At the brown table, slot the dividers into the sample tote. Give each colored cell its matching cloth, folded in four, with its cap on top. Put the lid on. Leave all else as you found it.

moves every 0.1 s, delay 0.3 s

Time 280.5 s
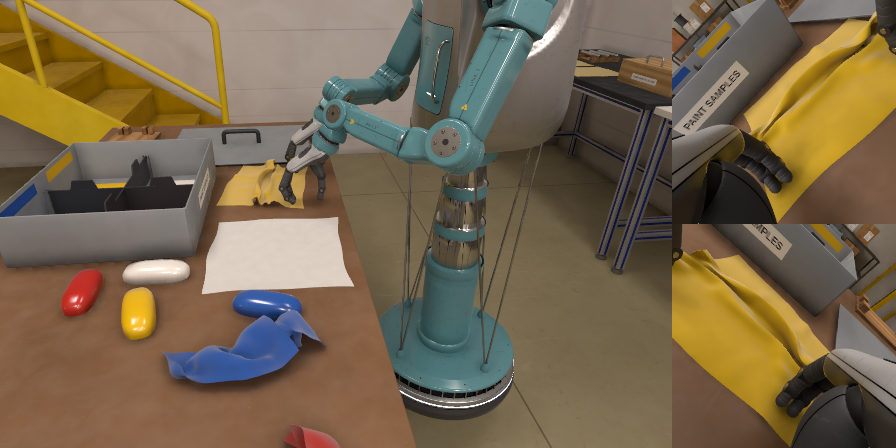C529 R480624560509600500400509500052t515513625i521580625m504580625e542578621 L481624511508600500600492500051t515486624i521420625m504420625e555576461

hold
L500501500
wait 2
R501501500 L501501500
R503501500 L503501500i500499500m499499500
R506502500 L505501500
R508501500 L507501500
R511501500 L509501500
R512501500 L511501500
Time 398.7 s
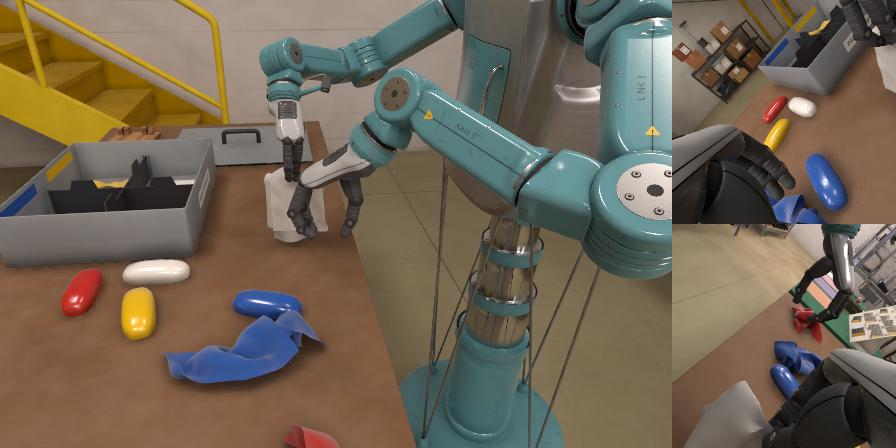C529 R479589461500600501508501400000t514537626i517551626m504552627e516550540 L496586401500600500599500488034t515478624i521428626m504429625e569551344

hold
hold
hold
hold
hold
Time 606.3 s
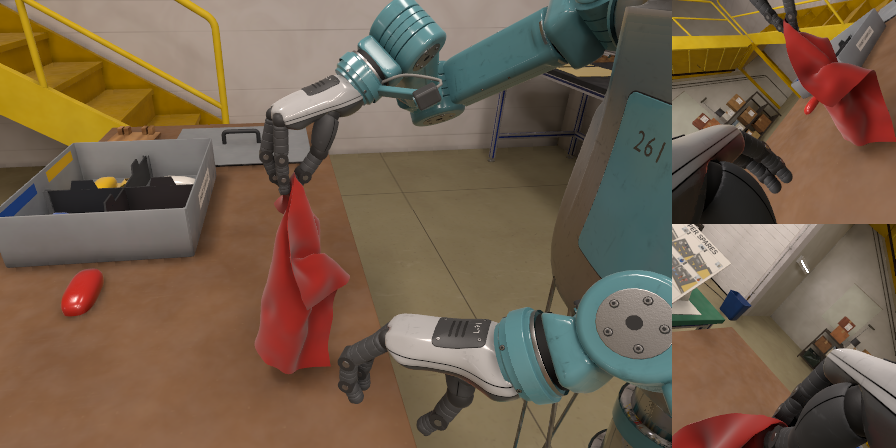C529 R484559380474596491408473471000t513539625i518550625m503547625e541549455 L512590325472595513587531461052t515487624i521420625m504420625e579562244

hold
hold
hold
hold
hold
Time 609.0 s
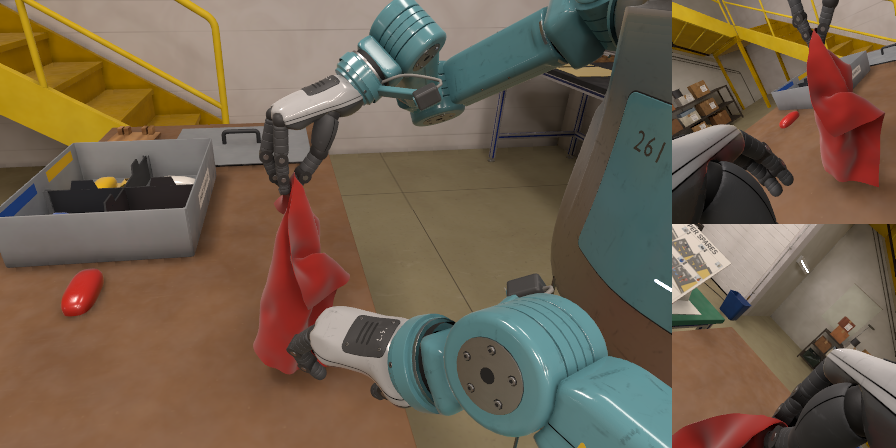C529 R484559380474596491408473471000t513539625i518550625m503547625e541549455 L502588333498591541589520458044t515482624i521423625m504424625e569555244

L486499507511503491500
L486499507510503491500
L487499507510504492500
L487499508510504492500
L486499508510504492500
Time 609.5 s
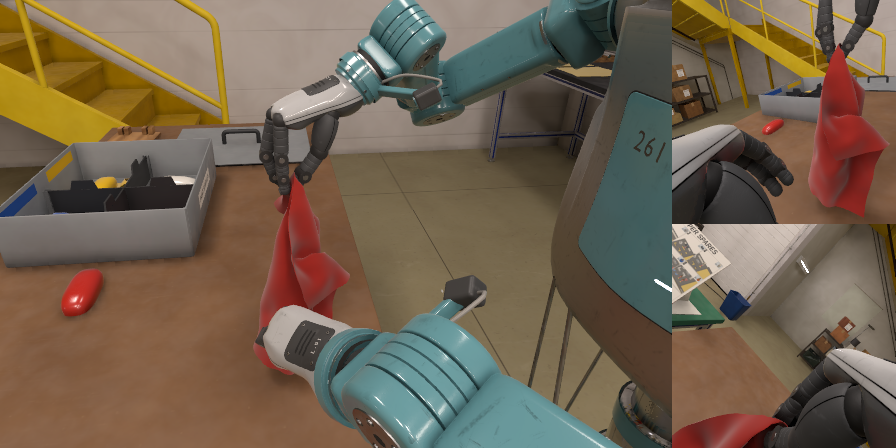C529 R484559380474596491408473471000t513539625i518550625m503547625e541549454 L495587337515581557588515455044t515482624i521423625m504424625e562552248

L487499508510504492500
L488500509510503492500
L490501513510503491500
L492501516509502491500
L494501519509502491500
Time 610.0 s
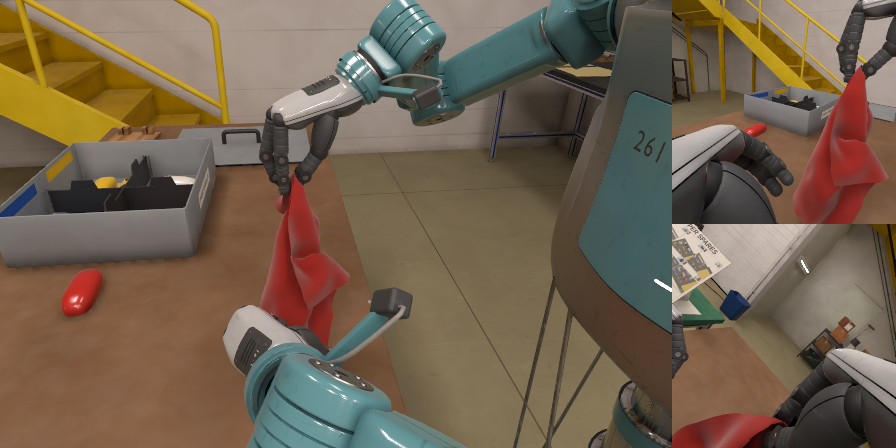C529 R484559380474596491408473471000t513539625i518550625m503547625e541549454 L489586342531566568587510451044t515482624i521423625m504424625e556554257

L495501519509502491500
L496501518508502491500
L497501517507501492500
L498502514506501494500
L498502511505501495500
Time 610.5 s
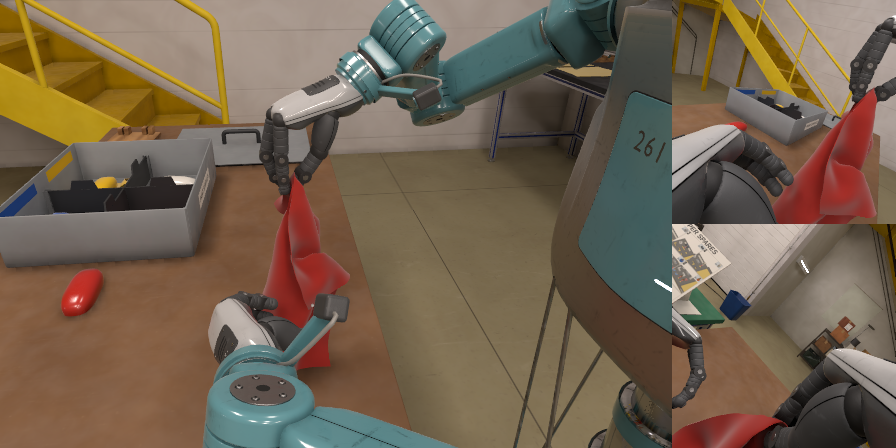C529 R484559380474596491408473471000t513539625i518550625m503547625e541549454 L486586351544547577586504448044t515482624i521423625m504424625e550556271

L498501508504501496500
L499500506
L499500503501500499500
L500500501
hold
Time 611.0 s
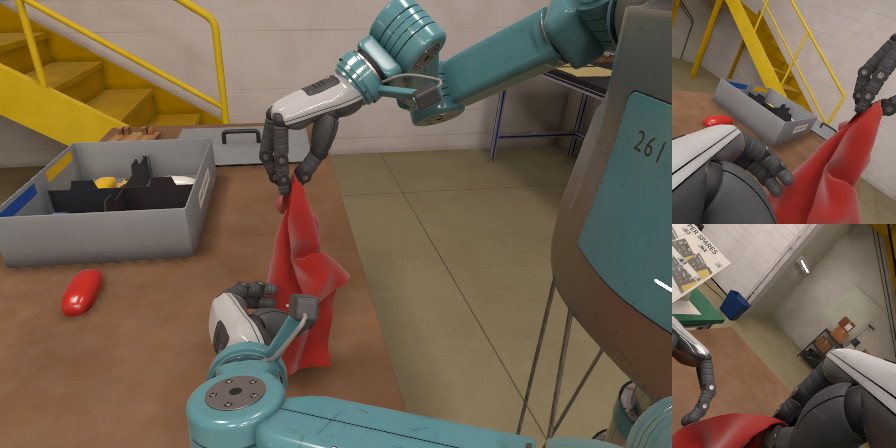C529 R484559380474596491408473471000t513539625i518550625m503547625e541549454 L485586357550535579585500447044t515482624i521423625m504424625e547556282

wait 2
L501501501
L502502503
L504503504
L506504506
L507505507
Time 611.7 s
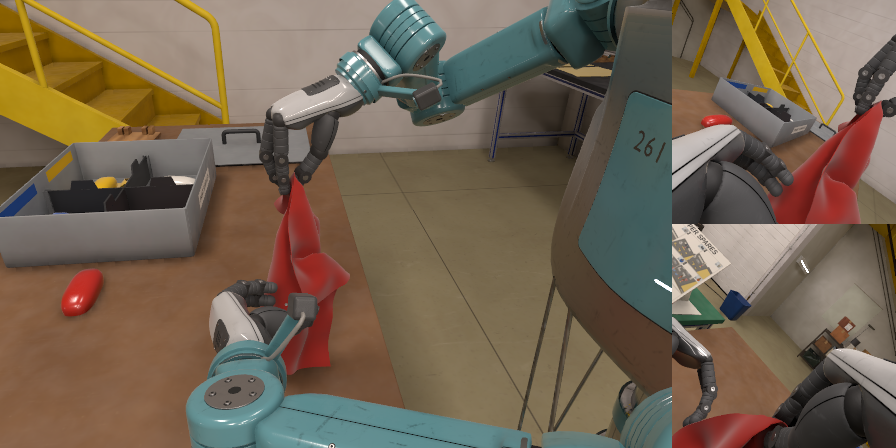C529 R484559380474596491408473471000t513539625i518550625m503547625e541549455 L485586358550534580585500447044t515482624i521423625m504424625e547556283

L508505508
L509505508
L510505508e506506495
L511504508e506505494
L511504507
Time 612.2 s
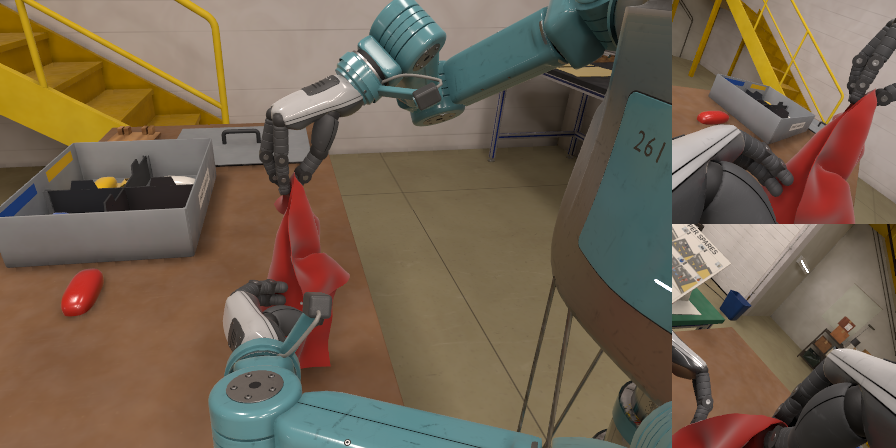C529 R484559380474596491408473471000t513539625i518550625m503547625e541549455 L488588361550534580585500447044t515482624i521423625m504424625e549558283

L510503506
L508502506
L506501504
L504501503
hold
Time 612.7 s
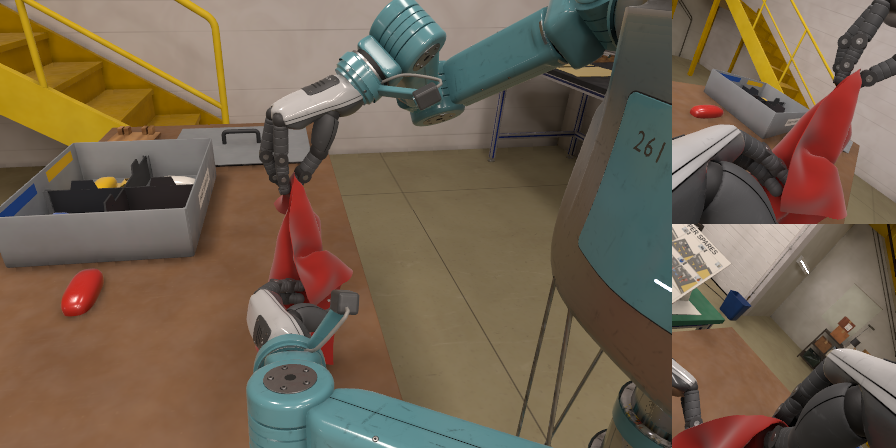C529 R484559380474596491408473471000t513539625i518550625m503547625e541549455 L494590365550534580585500447044t515482624i521423625m504424625e552561281

L501500501
hold
hold
hold
hold
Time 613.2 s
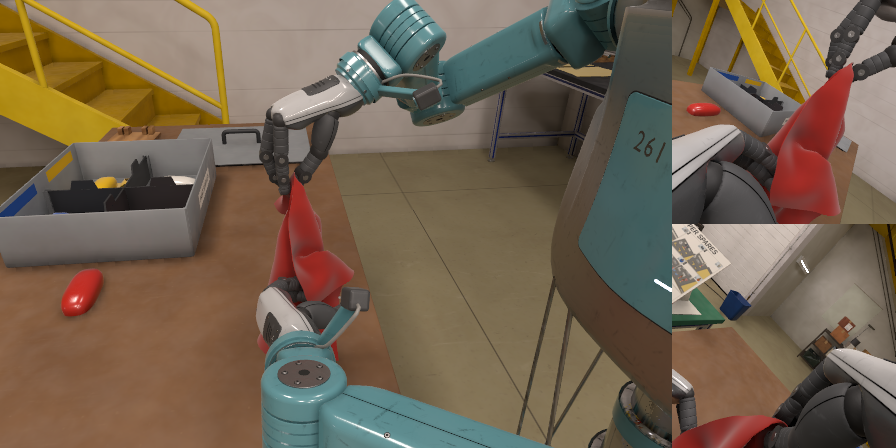C529 R484559380474596491408473471000t513539625i518550625m503547625e541549455 L496591366550534580585500447044t515482624i521423625m504424625e553562280

hold
L500499500
L500498503
L500497505
L500498505
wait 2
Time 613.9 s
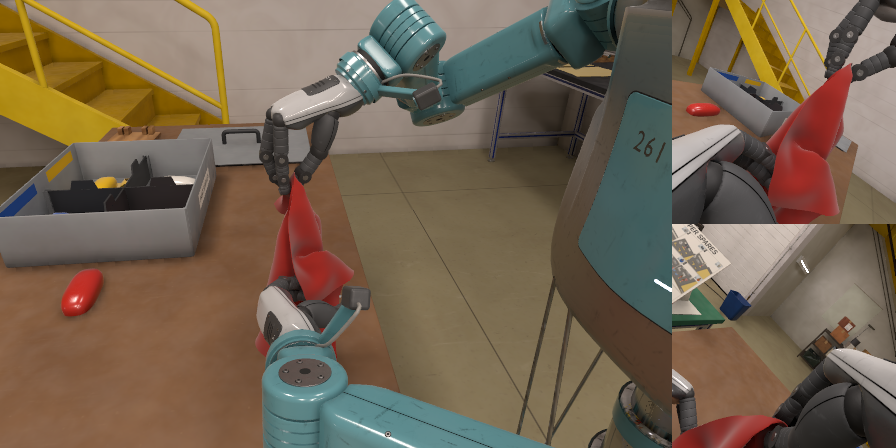C529 R484559380474596491408473471000t513539625i518550625m503547625e541549455 L496590366550534580585500447044t515482624i521423625m504424625e553562280

hold
hold
Lt500495500i500504500m500505500
hold
Li500504500
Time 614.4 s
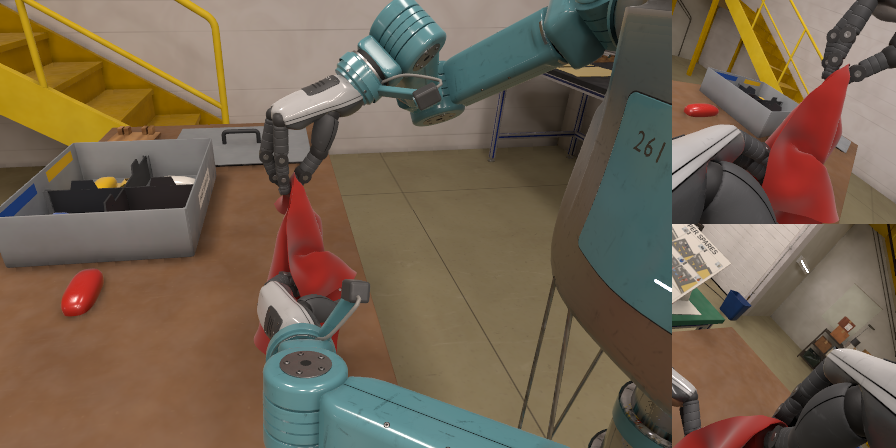C529 R484559380474596491408473471000t513539625i518550625m503547625e541549455 L496590368550534580585500447044t515482624i521423625m504424625e553562281

Lt500497500i500504500m500504500
Lt500497500i500504500m500504500
Li500504500m500504500
Lt500497500i500504500m500504500
Lt499497500i500504500m500504500
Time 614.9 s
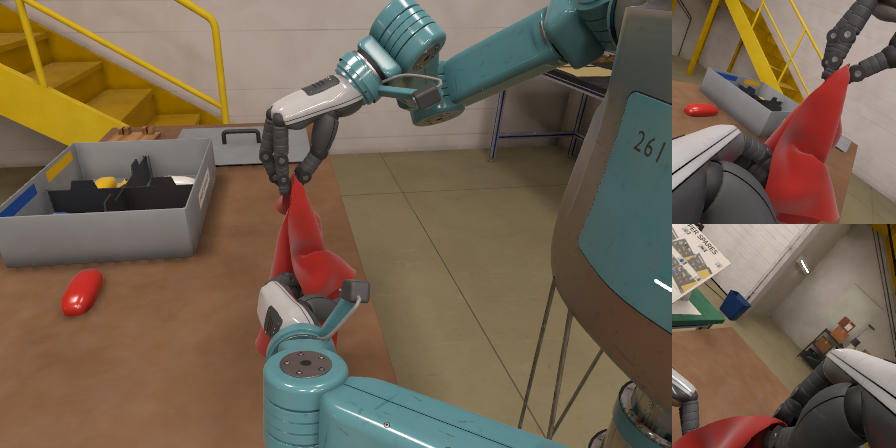C529 R484559380474596491408473471000t513539625i518550625m503547625e541549455 L496590368550534580585500447034t516478624i521428625m504429625e553562281

Lt499497500i500504500m500504500
Lt500496500i500504500m500504500
Lt500496500i500504500m500504500
Lt500496500i500504500m500504500
Lt500496500i500504500m500505500
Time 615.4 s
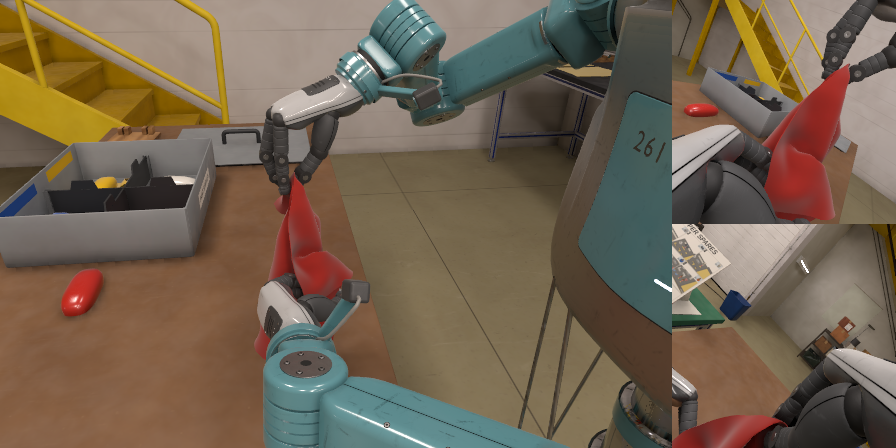C529 R484559380474596491408473471000t513539625i518550625m503547625e541549455 L496590368550534580585500447023t515473624i521435625m504436625e553562281

Lt500496500i500504500m500505500
Lt500496500i500504500m500505500
Lt500496500i500505500m500505500
Lt500496500i500505500m500505500
Lt500496500i500505500m500505500
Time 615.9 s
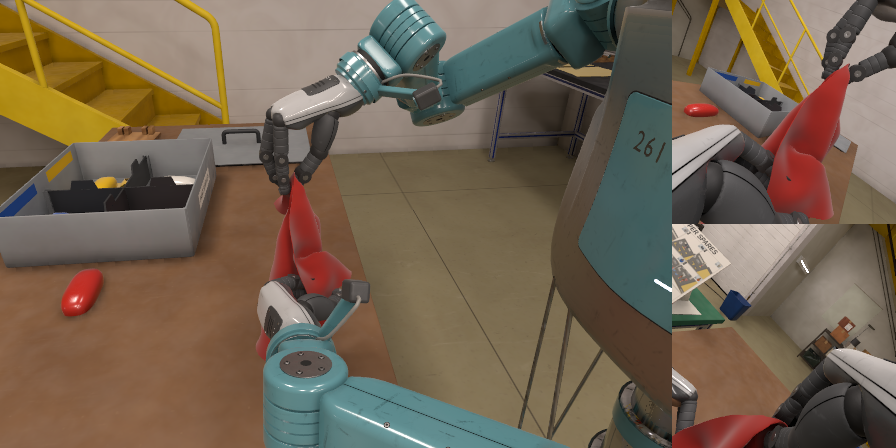C529 R484559380474596491408473471000t513539625i518550625m503547625e541549455 L496590368550534580585500447011t515468624i521441625m504443625e553562281

Lt500496500i500505500m500505500
Lt500496500i500505499m500505500
Lt500496500i500506499
Lt500494500
hold
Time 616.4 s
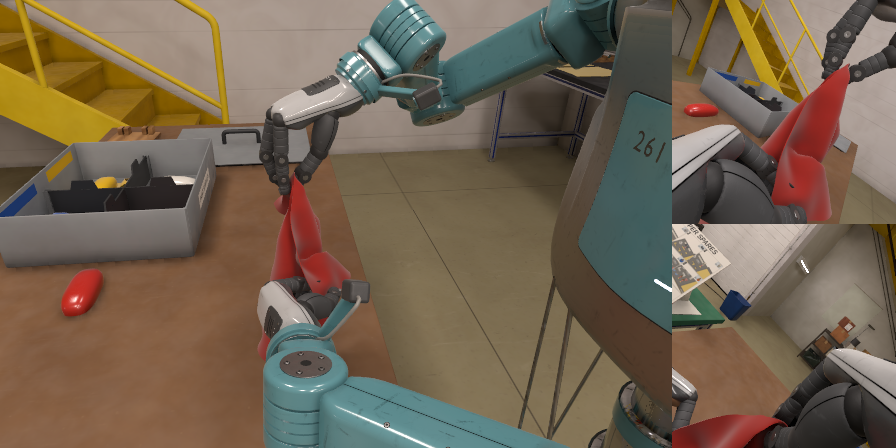C529 R484559380474596491408473471000t513539625i518550625m503547625e541549455 L496590368550534580585500447000t515462624i521448626m504450625e553562281

Lt500490497i499506498m500504498
Lt501483494i498512496m501506497
Lt502478491i498515494m501508496
hold
Lm500507496
hold
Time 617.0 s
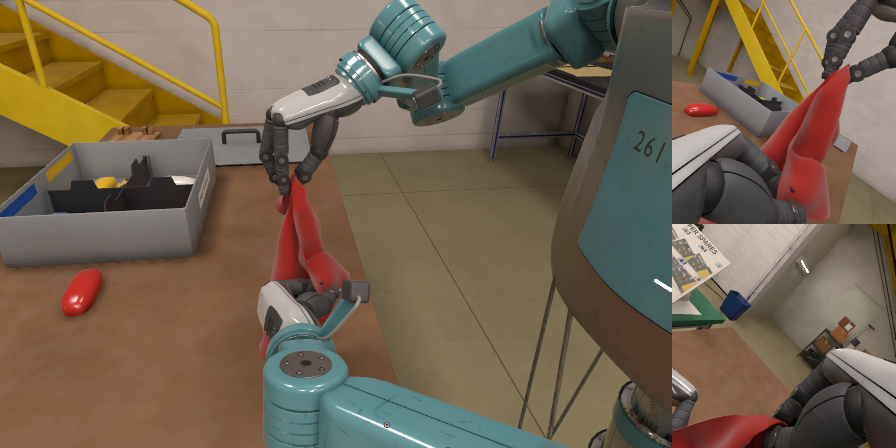C529 R484559380474596491408473471000t513539625i518550625m503547625e541549455 L496590368550534580585500447000t515460625i521449626m504452626e553562281

hold
hold
hold
hold
hold
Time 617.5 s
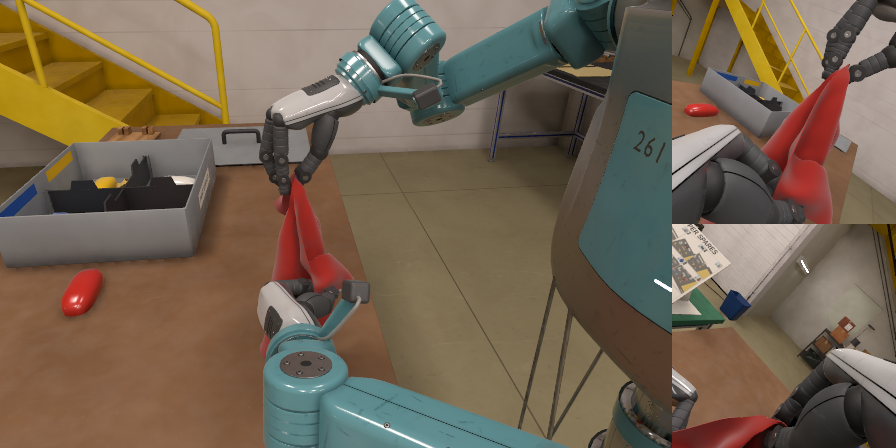C529 R484559380474596491408473471000t513539625i518550625m503547625e541549455 L496590368550534580585500447000t514460625i523452625m503453626e553562281

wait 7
L500499498499499500500
R500499500 L500498497498498501500
L500497496497498502500
R499499499 L499496495497498503500
R499499499 L498494493496497504500
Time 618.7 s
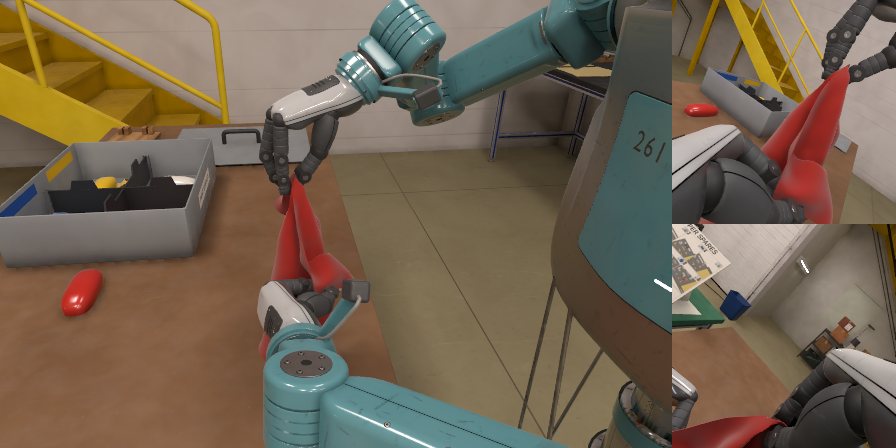C529 R484559380474596491408473471000t513539625i518550625m503547625e541549455 L496589367550535580585500447000t514460625i523452625m503453626e553562280

R499499500 L498493491495496504500
R499498500 L499491490494495505500
R499498500 L498490489493495505500
R499498499 L498490489492495506500
R499498499 L498490489493495506500
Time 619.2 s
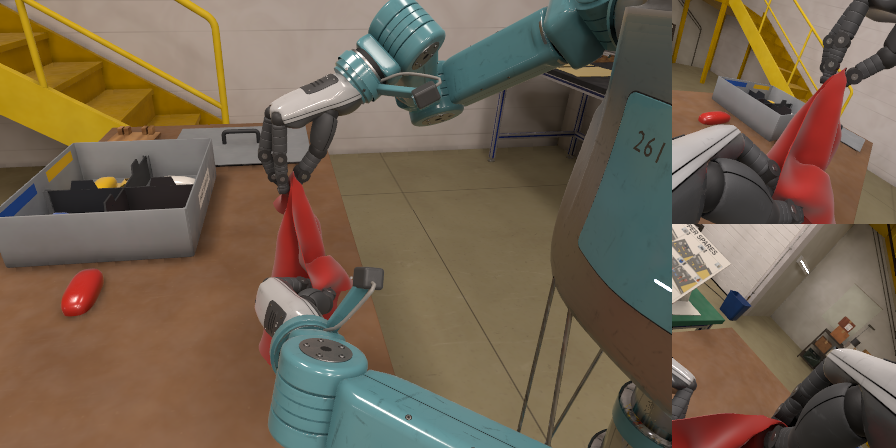C529 R484558380474596491408473471000t513539625i518550625m503547625e541549454 L495587364543543579588501452000t514459625i523452625m503453626e554561273

R499498499 L498489489493495506500
R499498500 L498489490493495505500e496482481
R498498500 L498490491492494505500
R498498500501501500500 L498490491492494505500
R499498499 L499489492492495504500
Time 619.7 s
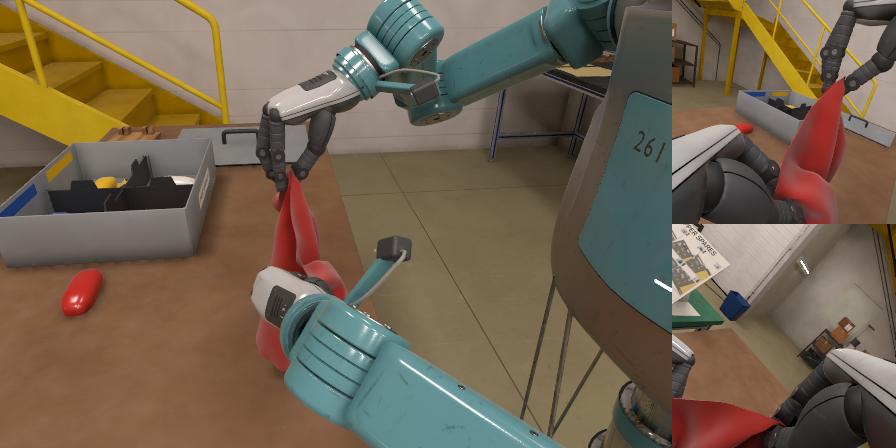C529 R484557379474596491408473471000t513539625i518550625m503547625e540549454 L493583358530557576591505460000t514459625i523452625m503453625e553555262

R499498499 L499489492492495504500
R499498499 L499489493492494504500
R499498499500500499500 L499489493492494504500
R499498499 L499489493492494504500
R498498500 L498489493491495504500
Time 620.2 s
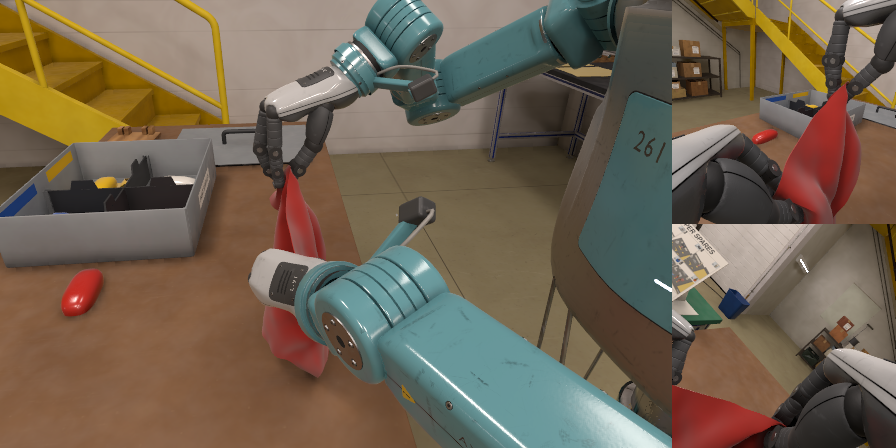C529 R483556379474596492408473471000t513539625i518550625m503547625e539548453 L492578354518569570594508468000t514459625i523452625m503454625e552548255

R498498500 L499489493491495504500
R498498500500501500500 L499489494492494504500
R499499499 L498489494492494504500
R499499499 L498489494492495504500
R499498499 L499489493491495504500
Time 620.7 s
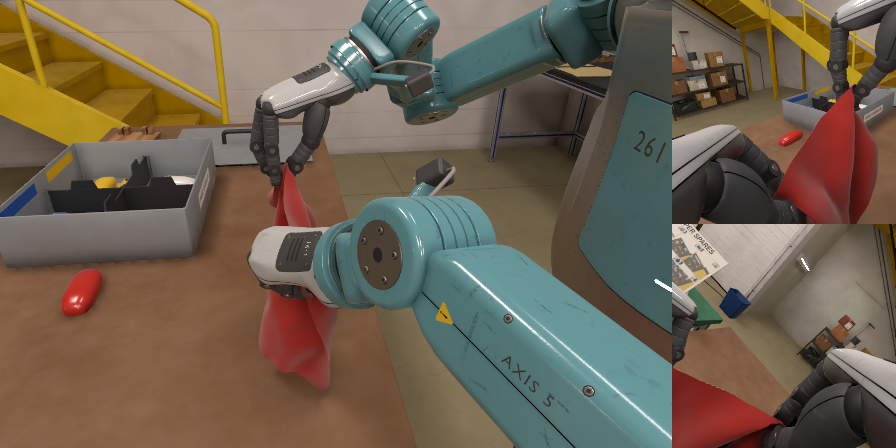C529 R482555379475597492408474471000t513539625i518550625m503547625e538548452 L491572349505580560597511477000t514459625i523452625m503454625e552545254

R499498499 L499489494491494504500
R499498499 L499489494491494504500
R498498500 L498489494491495503500
R498498500500501499500 L498488495491495503500
R498498499 L497487496491494502500
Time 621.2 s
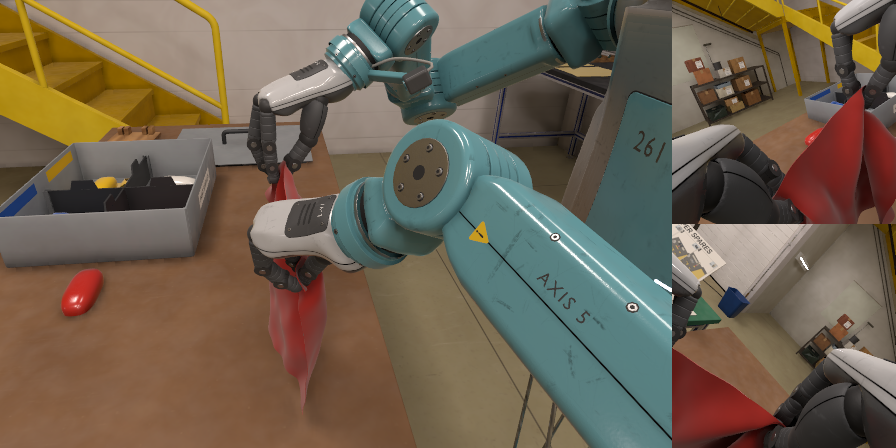C529 R481554378475597493408474472000t513539625i518550625m503547625e537548451 L489567346493588547598516485000t514459625i523452625m503454625e549543254

R499498499 L497487495491494502500
R499499499 L497487495491495502500
R499499499 L497487495491495502500e489484508
R498498500 L497487495491494503500
R498498500 L497488496491495502500
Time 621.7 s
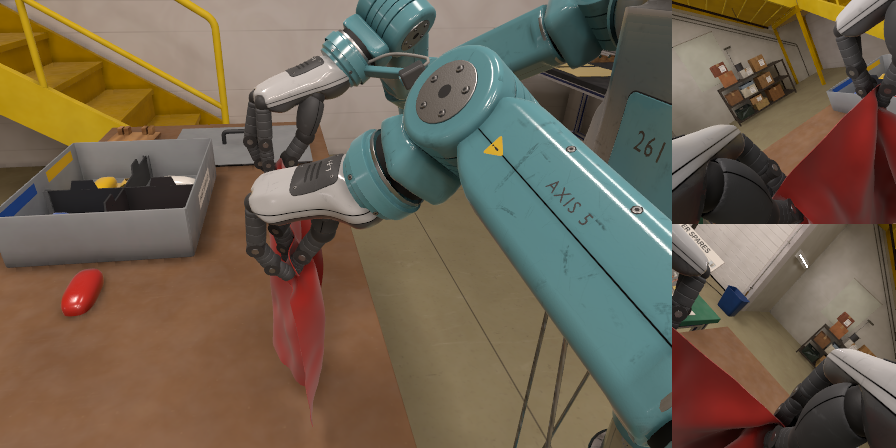C529 R481553378476597493407475473000t513539625i518550625m503547625e536547450 L488561342484594531598519492000t514459625i523452625m503454625e545538258

L498489497493496502500
R499499499 L498492497494496501500
L498494497495497501500
L498495498496498501500
R500499500500501499500 L499496499497498501500
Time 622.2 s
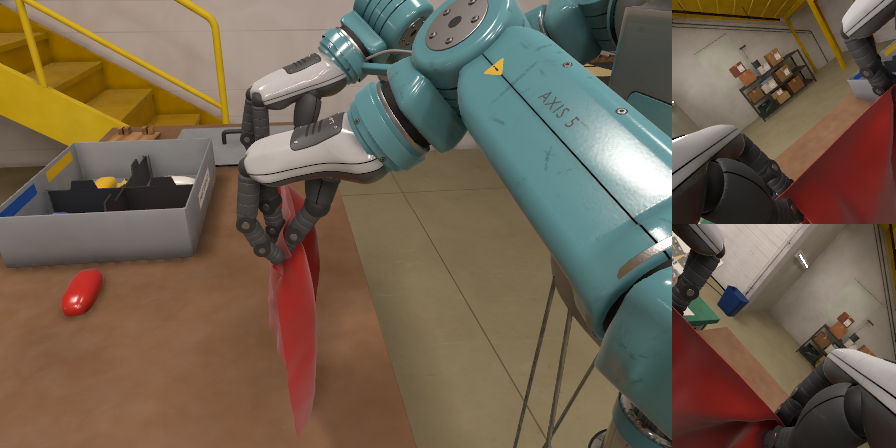C529 R480552378476597493407475473000t513539625i518550625m503547625e535547449 L486554339478596515597522498000t514459625i523452625m503454625e540531262

hold
R500499500500500500500
hold
hold
hold
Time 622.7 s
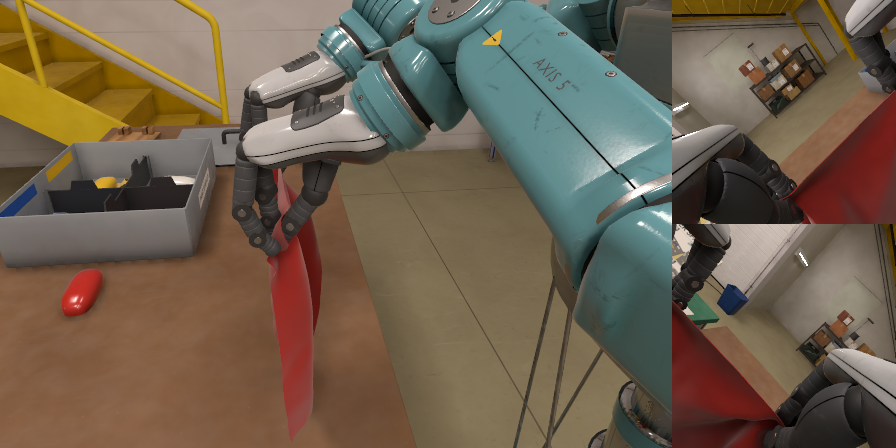C529 R480552378477597493407476473000t513539625i518550625m503547625e535547448 L485552338476597508597524500000t514458625i523452625m503454625e538529264

hold
hold
hold
hold
hold
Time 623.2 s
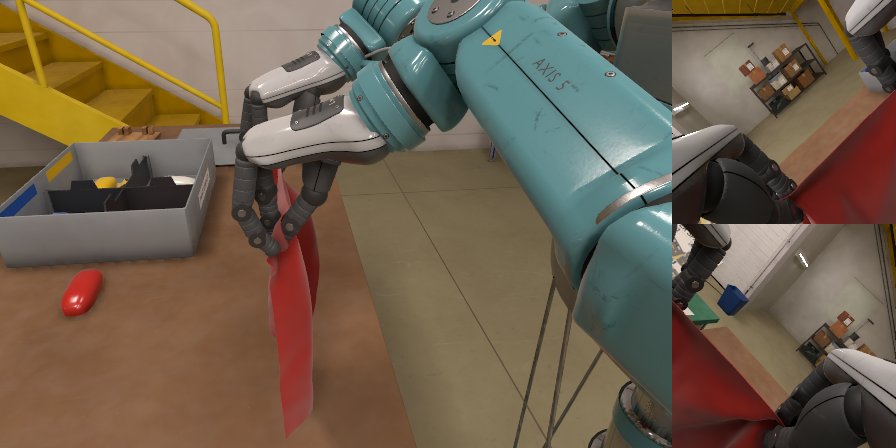C529 R480552378476597493407475473000t513539625i518550625m503547625e535547449 L485552338476597508597524500000t514458625i523452625m503454625e538529264

hold
hold
B500498500
B499490500
B498477500
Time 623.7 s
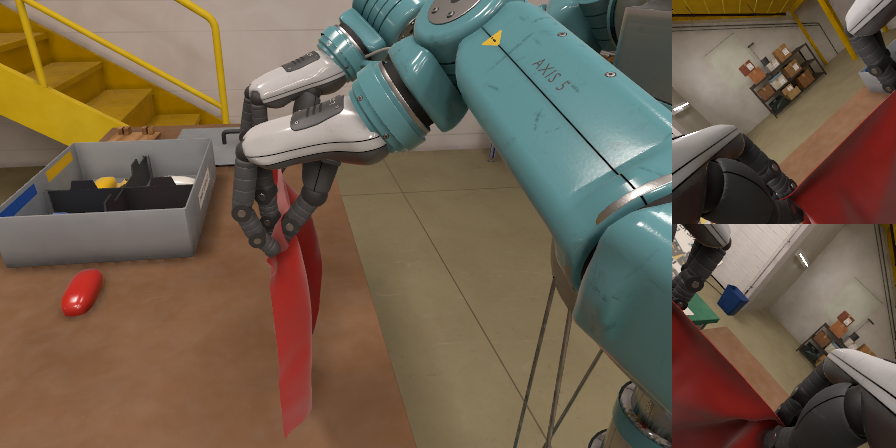C529 R480552378476597493407475473000t513539625i518550625m503547625e535547449 L485552338476597508597524500000t514458625i523452625m503454625e538529264

B496463499
B495451499
B494444499
B494441499
B494442499
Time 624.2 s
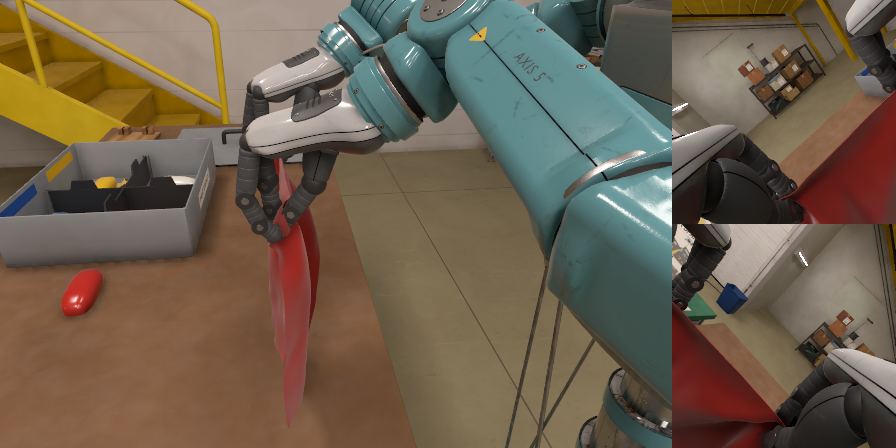C529 R479552386476597493407475473000t513539625i518550625m503547625e534547458 L485552347476597509597524500000t514459625i523452625m503454625e538529273

B495446499
B496454499
B497466500
B498480500
hold
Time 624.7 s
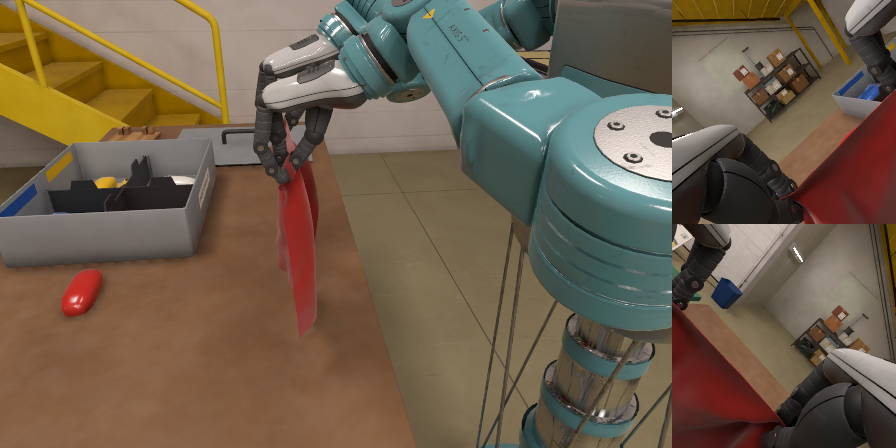C529 R478552419476597493407475474000t513539625i518550625m503547625e534547489 L484552379476597508597524500000t514459625i523452625m503454625e536529305

R500500497
hold
hold
hold
hold
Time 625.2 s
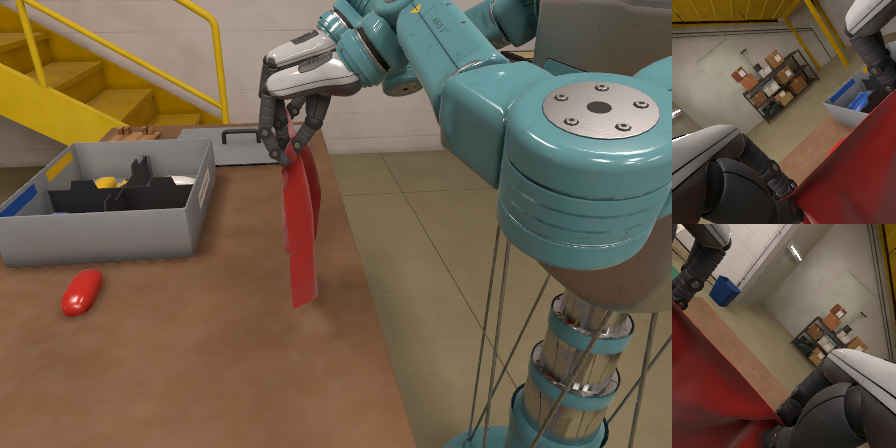C529 R478552429476597493407475474000t513539625i518550625m503547625e533547500 L483552389476597508597524500000t514459625i523451625m503454625e536529315

hold
hold
hold
hold
hold
